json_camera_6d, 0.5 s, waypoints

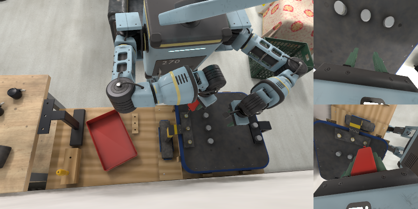R 174 -7 768, -8 39 92, -54 -79 30, 42. L 369 79 870, -8 40 91, -6 -92 40, 44. Base. Camera 1836, 7 -40 -91
{"right": {"position": [0.174, -0.007, 0.768], "rotation": [-0.839, 0.470, -0.273, -0.538, -0.789, 0.295], "gripper": 0.042}, "left": {"position": [0.369, 0.079, 0.870], "rotation": [-0.995, 0.026, -0.101, -0.064, -0.915, 0.397], "gripper": 0.044}, "base": [0.000, 0.000, 0.000]}

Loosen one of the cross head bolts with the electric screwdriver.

{"right": {"position": [0.173, 0.002, 0.783], "rotation": [-0.839, 0.471, -0.272, -0.538, -0.789, 0.295], "gripper": 0.032}, "left": {"position": [0.369, 0.079, 0.870], "rotation": [-0.995, 0.028, -0.100, -0.066, -0.915, 0.398], "gripper": 0.044}, "base": [0.000, 0.000, 0.000]}
